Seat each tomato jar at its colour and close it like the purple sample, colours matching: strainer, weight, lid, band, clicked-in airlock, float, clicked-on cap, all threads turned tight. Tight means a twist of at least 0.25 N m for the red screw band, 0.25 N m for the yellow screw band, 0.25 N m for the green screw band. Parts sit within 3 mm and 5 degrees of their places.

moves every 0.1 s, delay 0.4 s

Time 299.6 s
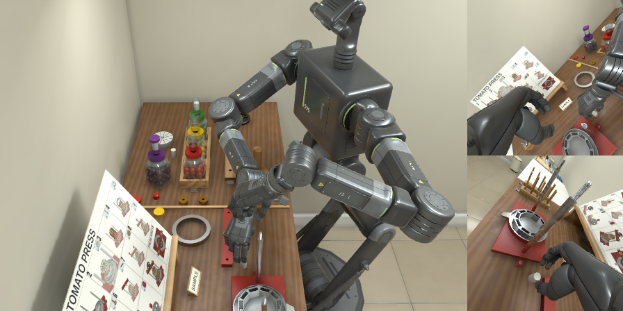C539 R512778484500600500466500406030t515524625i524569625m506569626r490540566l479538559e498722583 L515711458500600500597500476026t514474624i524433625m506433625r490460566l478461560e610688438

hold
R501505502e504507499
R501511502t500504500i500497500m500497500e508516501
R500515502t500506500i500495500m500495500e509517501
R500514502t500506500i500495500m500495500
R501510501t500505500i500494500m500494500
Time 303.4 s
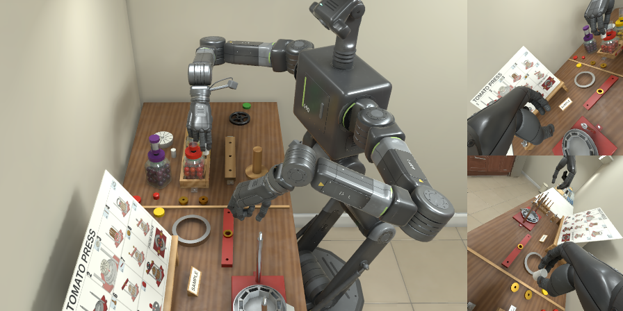C539 R482730554499600499502499400011t514533624i524559625m506560625r490543556l478542551e485699654 L515711458500600500597500476026t514474624i524433625m506433625r490460566l478461560e610688438

R486510533501491500500
R492514519501492500500
R497514508501495500500
R499508502e501499501
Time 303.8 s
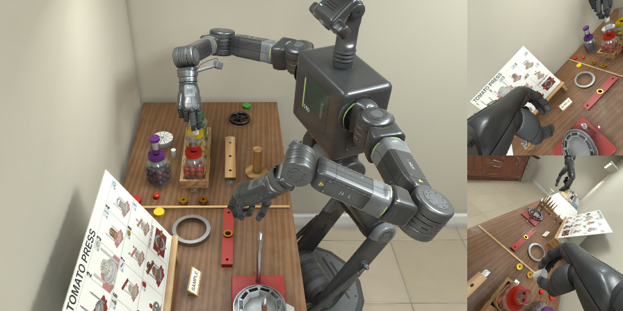C539 R473726575500600499513499401011t514533624i524559625m506560625r490543556l478542551e493697669 L515711458500600500597500476026t514474624i524433625m506433625r490460566l478461560e610688438

R500503501
hold
hold
hold
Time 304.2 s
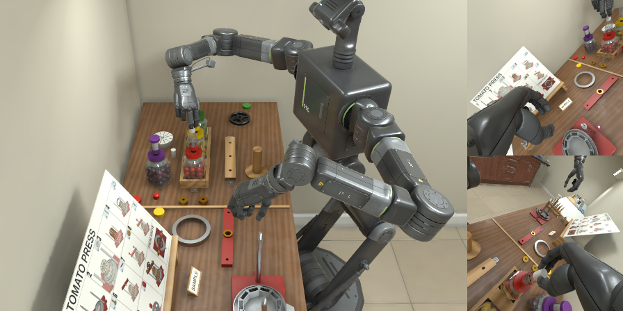C539 R469731584500600500523500403011t514533624i524559625m506560625r490543556l478542551e496699673 L515711458500600500597500476026t514474624i524433625m506433625r490460566l478461560e610688438

Rt502515496
Rt502513496i499495498
R501501500499500501500t502510497i499496499m500495498
R502504500498500501500t501508498m500496498
R502507501498500501500t500507498i499497499l500500501
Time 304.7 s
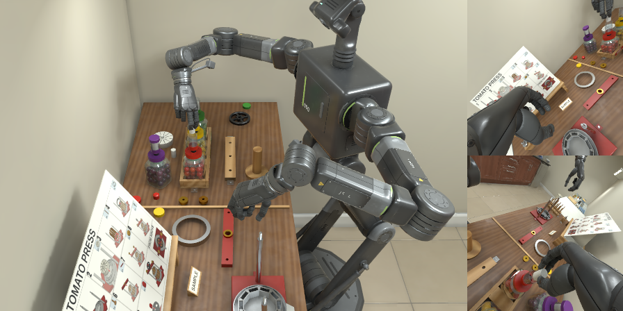C539 R469731584500600500523500403011t514533624i524559625m506560625r490543556l478542551e496698673 L515711458500600500597500476026t514474624i524433625m506433625r490460566l478461560e610688438

R501508501t500506499m500496499r500499501
R500511501i499497499m500497499r500499502l501499502
R500513501t500505498r500499502l501499502
R501512501i499498499r500499502l501499502
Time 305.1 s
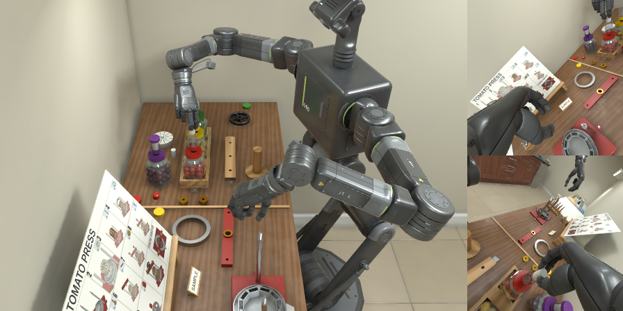C539 R469732584499600499523500403012t515533624i524559625m506560625r490543556l478542551e497699674 L515711458500600500597500476026t514474624i524433625m506433625r490460566l478461560e610688438

R501509501r500499502
R501505500t500505499l500500502
Ri500498500r500500501
Rm500498499r500500501
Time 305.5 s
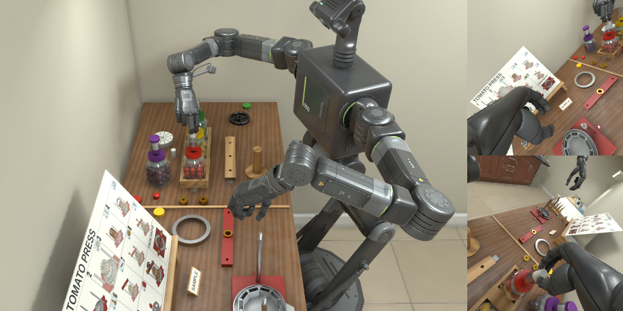C539 R469736584499600498523498403013t515532625i524559625m506561626r490542558l479541552e498700674 L515711458500600500597500476026t514474624i524433625m506433625r490460566l478461560e610688438

hold
hold
Rt500502500i500499500m500498500
Rt500499500i500500499m500499500
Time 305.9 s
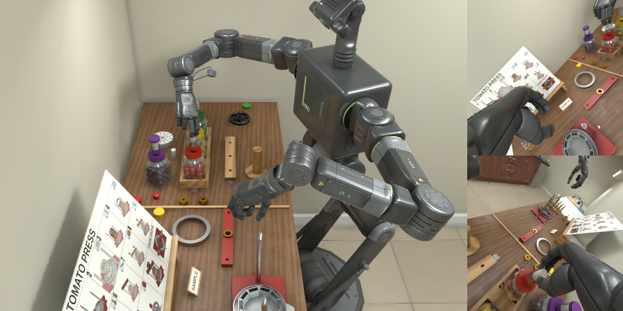C539 R469739584499600498523498403013t515532624i523560625m506560626r490541560l478540554e498701674 L515711458500600500597500476026t514474624i524433625m506433625r490460566l478461560e610688438

Rt500499500i500501500m500501500
Rt500499500i500502500m500502500
Rt500498500i500503501m500503500
Rt500497500i500503500m500503500
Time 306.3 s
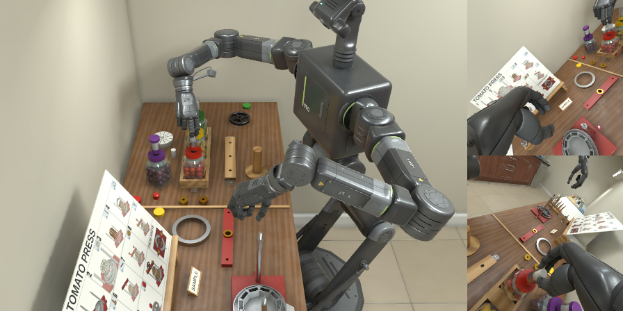C539 R469739584499600498523498403013t515532625i524560626m506561626r490541560l478541555e498701674 L515711458500600500597500476026t514474624i524433625m506433625r490460566l478461560e610688438

Rt500496500i500506500m500505500r500500502l500500501
Rl500500502
Rr500500502
Rr500500502l500500502
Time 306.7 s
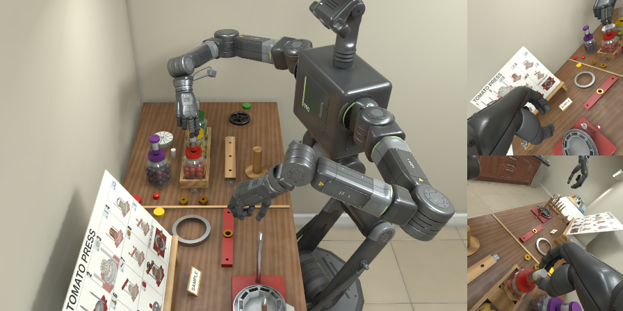C539 R469739584499600498523498403016t515530625i524561626m506563626r490541561l478541555e498701674 L515711458500600500597500476026t514474624i524433625m506433625r490460566l478461560e610688438

Rr500500502
Rr500500502
R500494501l500500501
R500486501500499500500r500499501
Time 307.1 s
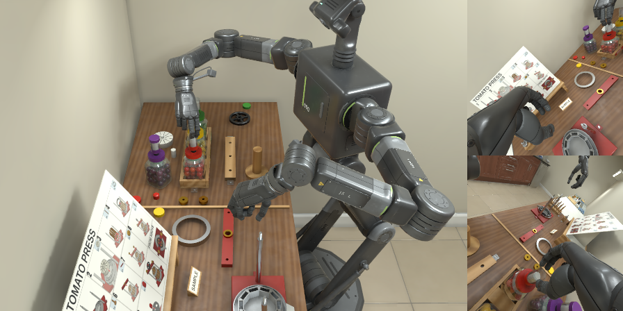C539 R469739584499600498523498403026t515526625i524567626m506568626r490541562l478540557e498701674 L515711458500600500597500476026t514474624i524433625m506433625r490460566l478461560e610688438

R498480504500498500500t501498500i500502500m500501500r500499501l501499501
R495482510500497500500r500499501l501499501
R488492520500496500500m500501499
R481507530501496500500
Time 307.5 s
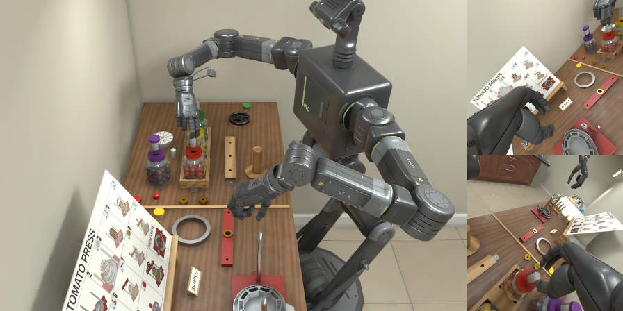C539 R469739584499600498523498403027t514526625i524568626m506568626r490541565l478540558e498701674 L515711458500600500597500476026t514474624i524433625m506433625r490460566l478461560e610688438

R476521536501496499500
R474532539501496499500
R474539538500496500500
R476543536500497500500e504508503
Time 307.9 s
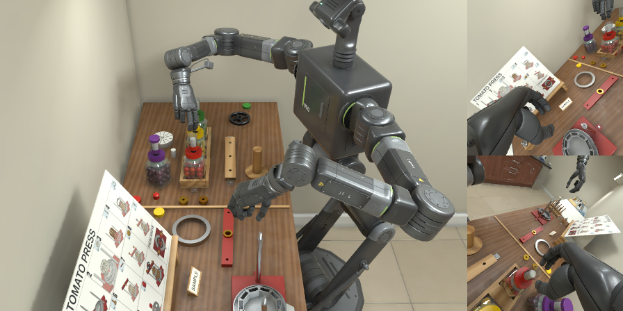C539 R468733586499600498526498403029t515525625i524569626m506569626r490540566l479539559e498699675 L515711458500600500597500476026t514474624i524433625m506433625r490460566l478461560e610688438

R478546533501497500500e502509500
R480548531501497500500e499511496
R483549526501496500500
R485551522501496501500
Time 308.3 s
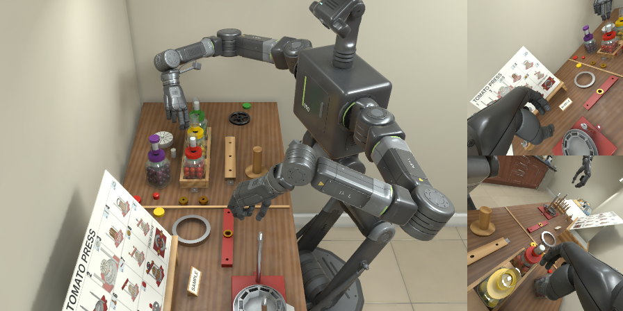C539 R457744601500600499532499405030t515524625i524570626m506569625r490540566l479539559e500702677 L515711458500600500597500476026t514474624i524433625m506433625r490460566l478461560e610688438

R490546515501496501500
R496534508
R499521503
R501509500
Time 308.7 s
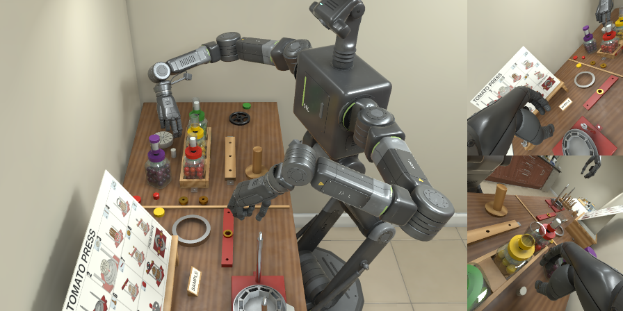C539 R449763614500600499536499407030t515524625i524570626m506569625r490540566l479539559e500707676 L515711458500600500597500476026t514474624i524433625m506433625r490460566l478461560e610688438

R501502500
hold
hold
R501506500
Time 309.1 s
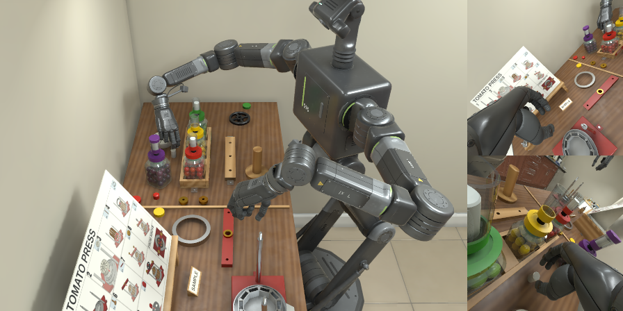C539 R446778618500600500539500408030t515524625i524570626m506569625r490540566l479539559e499713672 L515711458500600500597500476026t514474624i524433625m506433625r490460566l478461560e610688438

R501512500t500504499i500496499m500498500
R501516500t500507499i500493499m500495500
R500514500t500506500i500494500
R501510500i500496500m500495500
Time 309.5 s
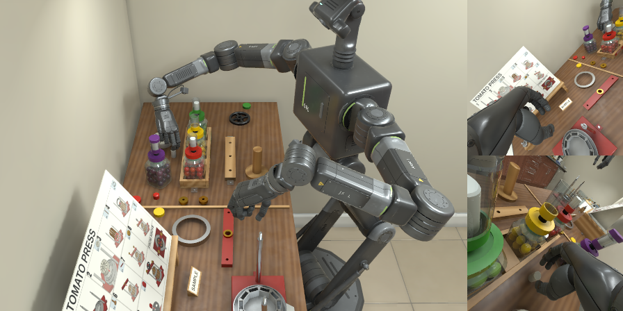C539 R446778618500600500539500408030t515524625i524570626m506569625r490540566l479539559e499713672 L515711458500600500597500476026t514474624i524433625m506433625r490460566l478461560e610688438

R501505500t500503500i500496500m500495500
R501501501t500504500i500495500m500495500
Rt499500500m500498500
R501500501i500495500m500501500
